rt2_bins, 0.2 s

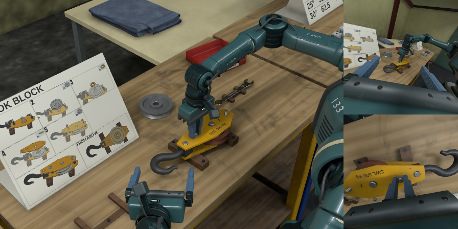R 495 -29 84, 2 0 -100, 36 93 0, 16. L 438 319 261, 28 -96 -7, -95 -29 7, 110. Base. Camera 140 946 996, 31 -71 -63, -91 -40 0

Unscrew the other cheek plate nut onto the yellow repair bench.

0 128 128 128 127 128 213 255 128 128 128 128 128 128 0 128 128 128
